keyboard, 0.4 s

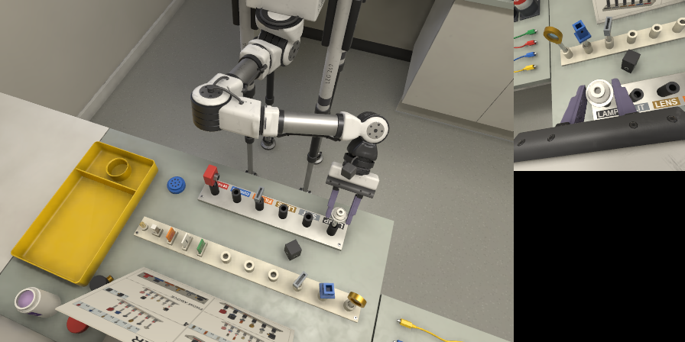R 189 769 322, -26 72 -65, -93 -1 36, 39. Base. Camera 903, -1 86 50, 100 1 0

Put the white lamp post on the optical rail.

> d1 f23 x39
